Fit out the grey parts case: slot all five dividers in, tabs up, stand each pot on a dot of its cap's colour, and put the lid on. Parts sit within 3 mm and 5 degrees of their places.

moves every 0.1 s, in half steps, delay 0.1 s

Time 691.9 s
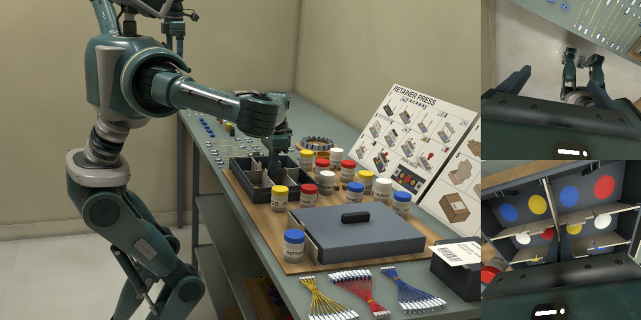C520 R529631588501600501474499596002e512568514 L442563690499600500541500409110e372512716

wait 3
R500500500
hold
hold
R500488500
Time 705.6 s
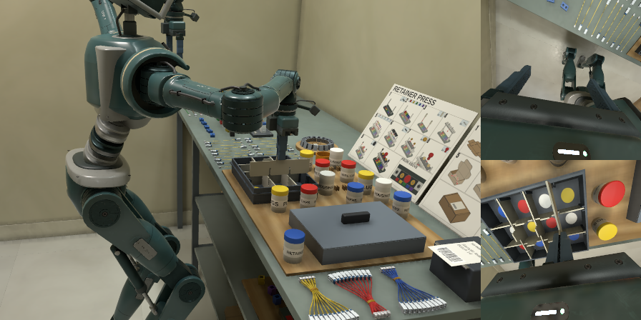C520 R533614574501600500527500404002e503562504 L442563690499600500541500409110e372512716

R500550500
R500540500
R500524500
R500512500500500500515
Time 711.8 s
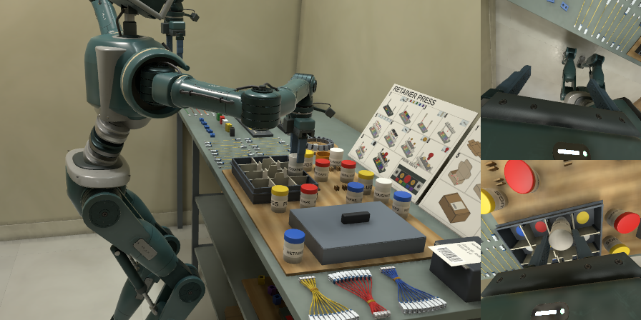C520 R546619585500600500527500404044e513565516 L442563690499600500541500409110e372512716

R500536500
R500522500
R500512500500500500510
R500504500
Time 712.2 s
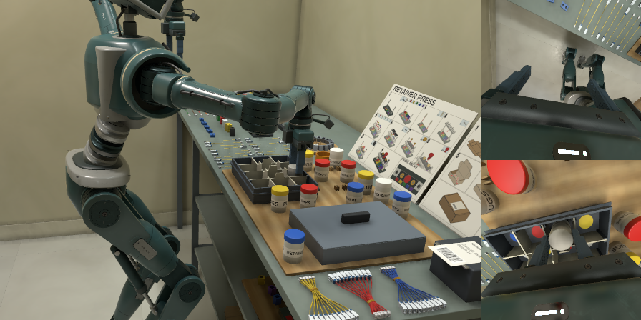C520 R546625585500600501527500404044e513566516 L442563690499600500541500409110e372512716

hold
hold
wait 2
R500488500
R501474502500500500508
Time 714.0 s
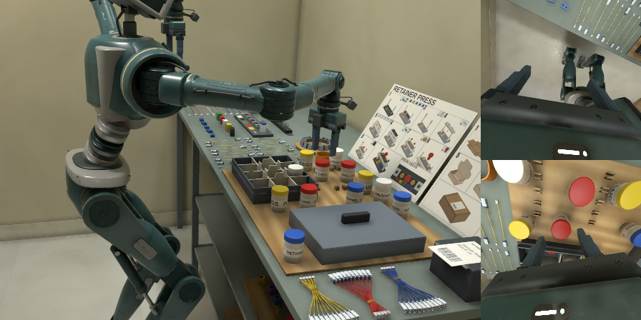C520 R568616602500600501561500421062e524565540 L442563690499600500541500409110e372512716

R500502500
hold
hold
R500508500
R501520502
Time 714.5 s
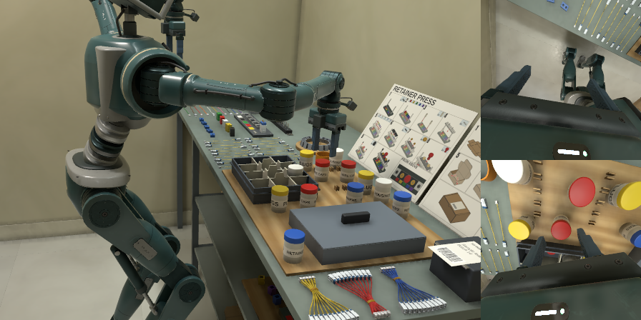C520 R568617603500600501562500421062e524565540 L442563690499600500541500409110e372512716

R500536500
R498544501e501508502
R500536500e501504502
R500520500500500500479e498508501
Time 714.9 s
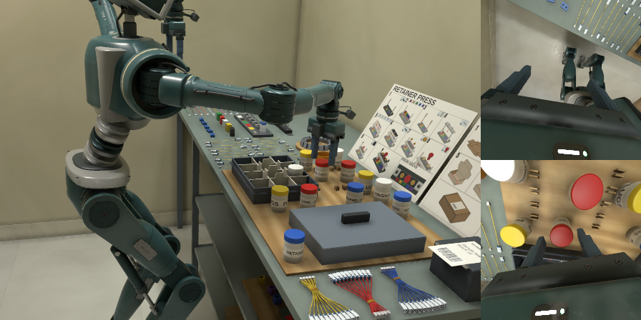C520 R568625603500600501561500421062e524567540 L442563690499600500541500409110e372513716

R500510500
R500506500
R500504500
hold
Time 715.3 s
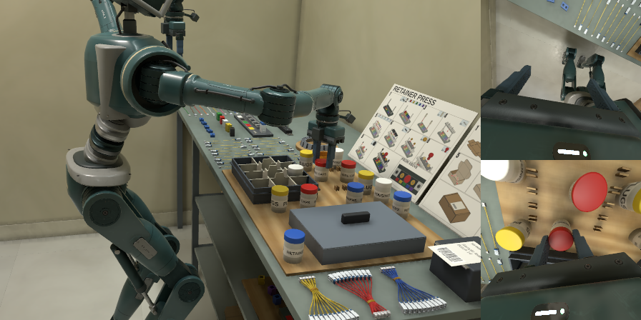C520 R568626603500600500562500421044e524568541 L442563690499600500541500409110e372511716

hold
R500490500500500500496
R497476499
R491446496500498500500
R480422488500494500500
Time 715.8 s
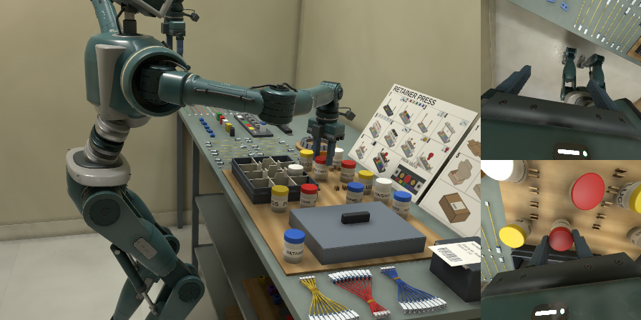C520 R567623603500600500562500421044e524567540 L442563690499600500541500409110e372511716

R454414472500486500500
R425426456498478501500
R405450443500472500500
R396472439501468502500
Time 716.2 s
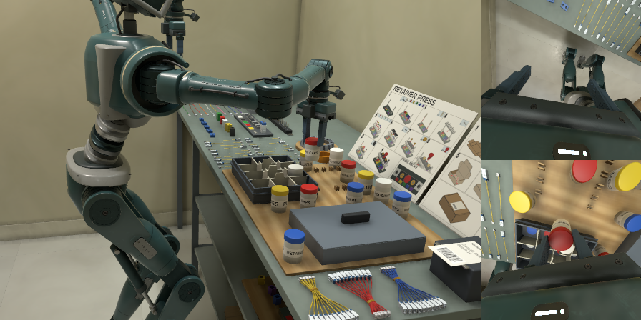C520 R553605594502600501573499432044e519560526 L442563690499600500541500409110e372511716

R399490440499468503500
R410500448499472503500
R430508460499478503500
R452512473499486503500
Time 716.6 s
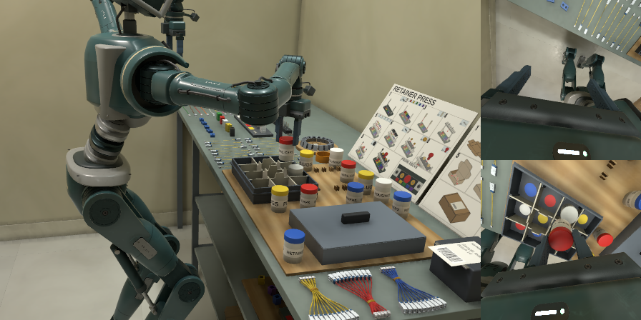C520 R535604584501600501584499446044e512560514 L442563690499600500541500409110e372511716

R475514486
R490512494500496500500
R497508499500498500500
R500504500
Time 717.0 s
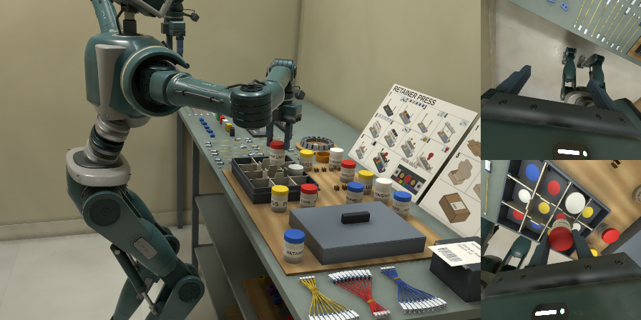C520 R531607581501600500587500451044e508561509 L442563690499600500541500409110e372511716

hold
hold
hold
R500506500
R500516500
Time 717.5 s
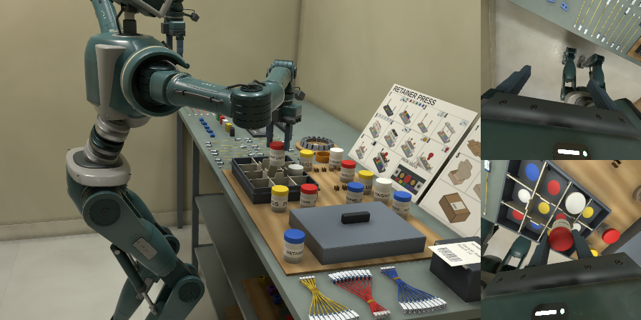C520 R531607581501600500587500451044e508561509 L442563690499600500541500409110e372511716

R500534500
R500548500
R500558500
R500558500
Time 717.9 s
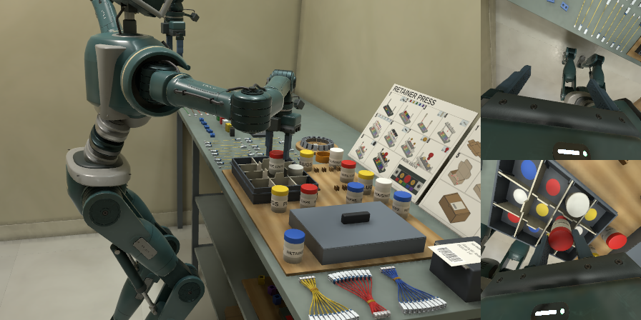C520 R531617581500600500587500451044e508564509 L442563690499600500541500409110e372511716

R500550500
R500538500e501506502
R500522500e501500502
R501510502500500500511e502496499
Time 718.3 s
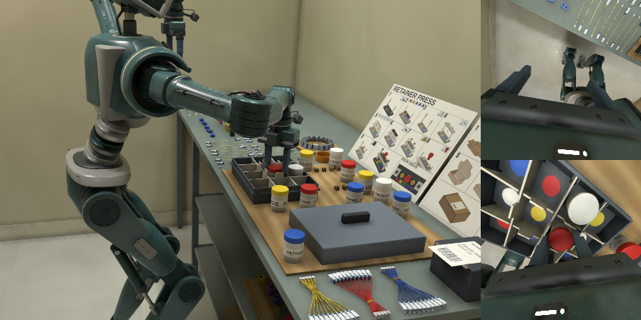C520 R531626581500600500587500451044e508566509 L442563690499600500541500409110e372511716

Re502496499
R500502500
hold
hold
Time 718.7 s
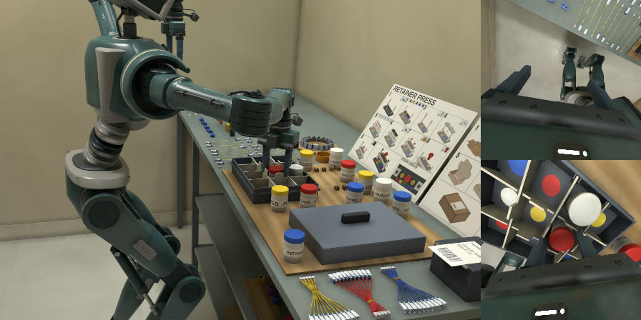C520 R531626581500600500587500451054e508566509 L442562690499600500541500409110e372513716

hold
R502484499
R504468503502500499507
R509452513
R517444529
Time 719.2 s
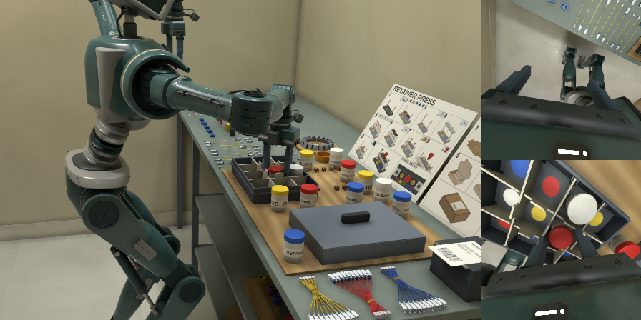C520 R531622581500600501587500451060e508564509 L442563690499600500541500409110e372513716

R538458559
R556482586
R568496604
R572500612e554494616
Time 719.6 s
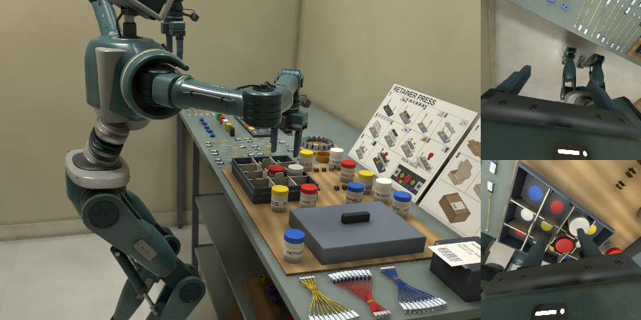C520 R541614596500600501587500451061e519563526 L442563690499600500541500409110e372513716

R568500609
R563500600
R551504577
R538508555
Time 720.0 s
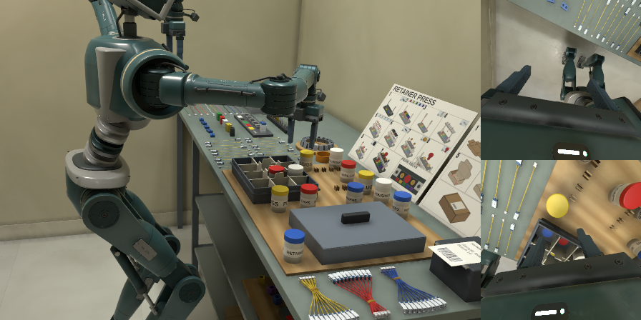C520 R553614616500600501587501451061e525562545 L442563690499600500541500409110e372512716

R520512530
R508514511
R504510503
hold
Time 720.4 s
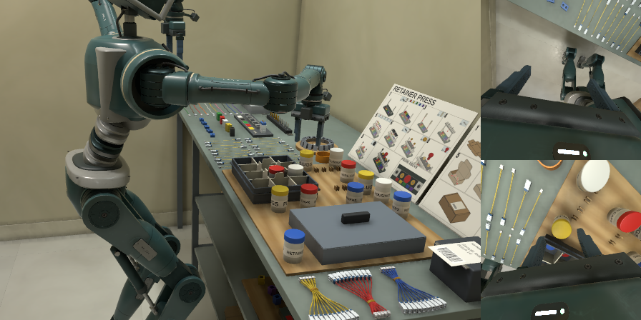C520 R558616624500600501587500451061e527563554 L442563690499600500541500409110e372512716

hold
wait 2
R500508500
R500520500
R500534500
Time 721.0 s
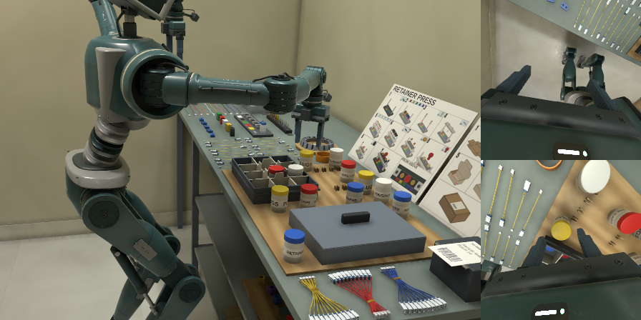C520 R558617624500600501587500451061e527564554 L442563690499600500541500409110e372512716

R500542500
R500534500
R500520500499500498479
R500510500
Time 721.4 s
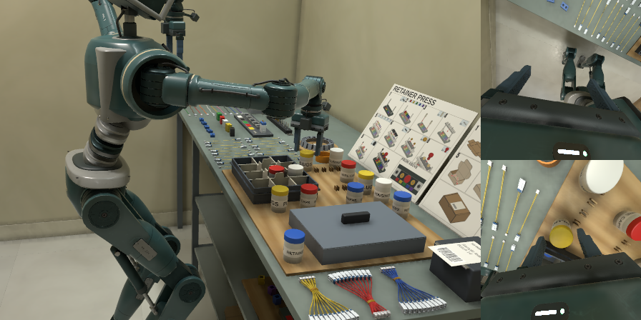C520 R558625624500600501587500451061e527567554 L442563690499600500541500409110e372512716

R500506500500500500500
hold
hold
hold
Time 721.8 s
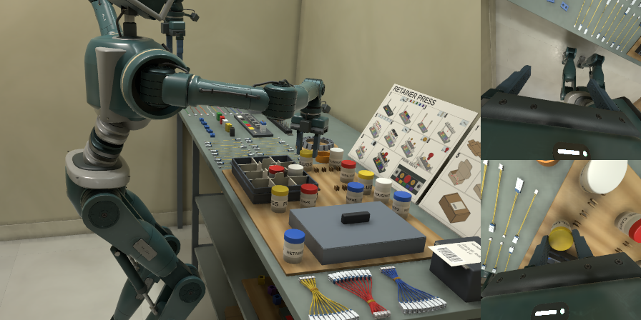C520 R558626624501600501587500451044e527568554 L442563690499600500541500409110e372512716

R500486500500500500496
R497466499
R485432488
R466406470
R437412445
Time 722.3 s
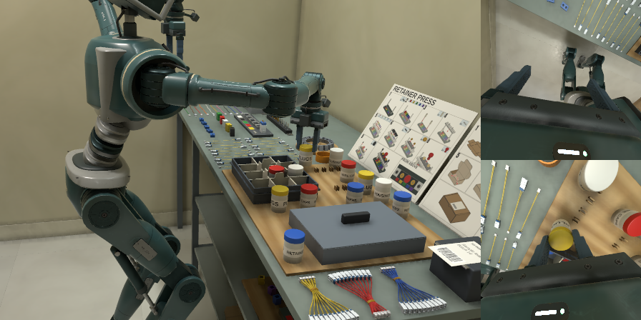C520 R557618623501600501587500451043e527564553 L442563690499600500541500409110e372512716

R412432422
R401464409
R401486409
R420502429e467500424
